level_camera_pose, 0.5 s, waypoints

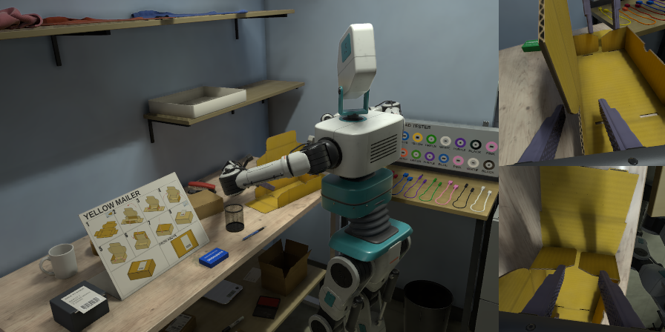R 264 775 1977, -33 90 -28, 65 0 -76, 56. L 42 808 1891, 61 57 54, 66 2 -76, 56. Base. Camera 850, -2 35 94, 100 5 0
R566694744467590472565500424056 L511702723561557554566502424056 B500500500

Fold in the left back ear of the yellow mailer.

R566697744468591473565500424056 L505702714557565550565501424056 B500500499
